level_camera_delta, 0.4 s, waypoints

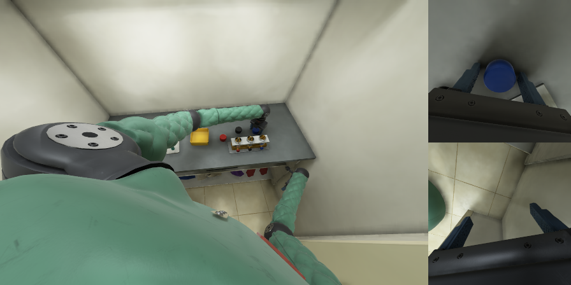R 566 1101 351, 0 100 0, 78 0 62, 110. L 317 865 693, 0 100 0, 73 0 -68, 72. Base. Head 34 55. Camera 1678, 0 83 56, 100 0 0

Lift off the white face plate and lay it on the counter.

R500500500 L492430487500527500500
